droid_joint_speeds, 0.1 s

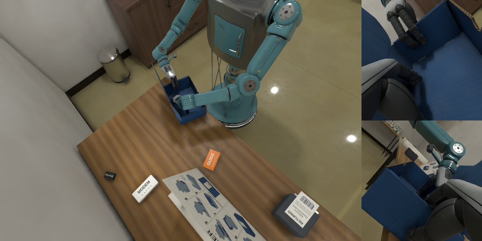R joints 22 30 -26 97 79 -56 -56, 463 -103 43, 14 37 -92, 31 87 39, 19, tips 15 24 126, 22 59 126, 3 58 120. L joints 56 9 -50 58 73 -69 -63, 531 20 16, 1 -2 -100, 0 100 -2, 96, tips 16 8 123, 21 -104 125, 4 -107 125. Torso joints 302. Base. Camera 821 546 960, -21 -43 -88, -74 66 -14

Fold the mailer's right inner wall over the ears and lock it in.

[0.00, 0.00, 0.00, 0.00, 0.00, 0.00, 0.00, 0.96, -0.001, -0.015, 0.004, 0.000, 0.000, 0.000, 0.000, 0.000, 0.000, 0.00, 0.00, 0.00, 0.00, 0.00, 0.00, 0.00, 0.00, 0.000, 0.000, 0.000, 0.000, 0.000, 0.000, 0.000, 0.000, 0.000, 0.000, 0.000, 0.000, 0.00]
